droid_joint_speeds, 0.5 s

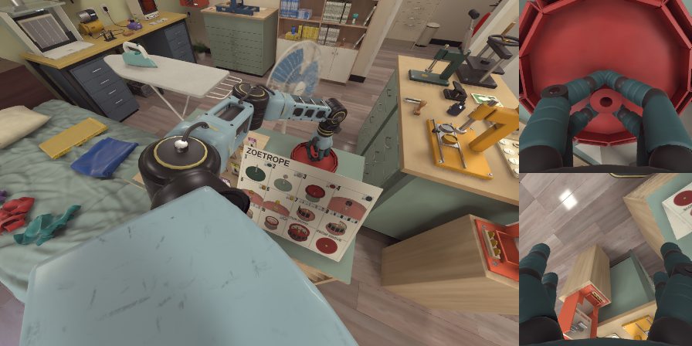R joints 127 55 -105 110 -65 98 144, 418 -215 403, 0 0 -100, 0 100 0, 112, tips 19 -66 131, 19 66 131, -19 66 131, -19 -66 131. L joints 74 47 -91 62 -93 75 -76, 557 364 102, -2 0 -100, -3 -100 0, 0, tips 19 3 129, 19 -4 130, -19 -9 130, -19 9 130. Torso joints 799. Base. Head 59 54. Camera 93 63 670, 30 50 -81, 85 -52 0

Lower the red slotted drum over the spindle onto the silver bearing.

[0.00, 0.00, 0.00, -0.01, 0.00, 0.00, 0.00, 0.00, 0.000, 0.000, 0.000, 0.000, 0.000, 0.000, 0.000, 0.000, 0.000, 0.000, 0.000, 0.000, -0.03, -0.02, 0.00, -0.04, 0.00, -0.03, -0.02, 1.00, 0.000, 0.000, 0.000, 0.000, 0.000, 0.000, 0.000, 0.000, 0.000, 0.000, 0.000, 0.000, 0.000, 0.000, 0.000, 0.000, 0.00, 0.00]
